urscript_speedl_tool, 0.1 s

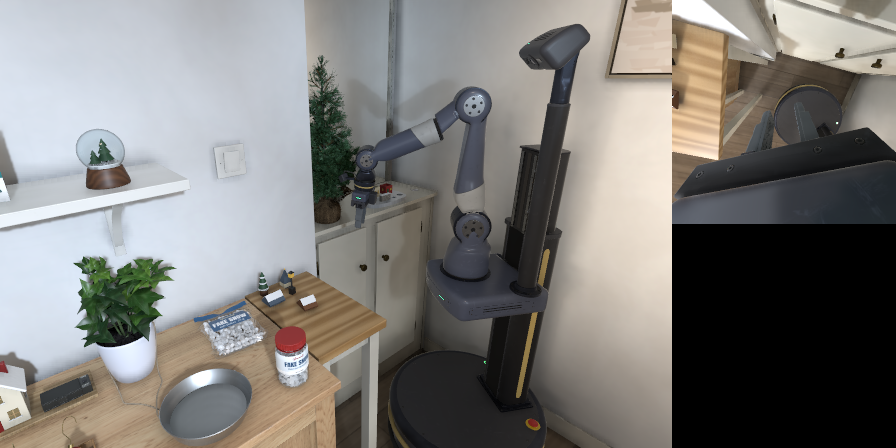R 70 481 1223, -10 99 6, 34 -3 94, 31. Base. Camera 648, -1 37 93, 100 2 0

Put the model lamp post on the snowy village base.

speedl(in_tool([0.124, -0.212, 0.029, -0.05, 0.08, 0.18]), a=5)
rq_move(182)
set_base([0.000, 0.000, 0.00])
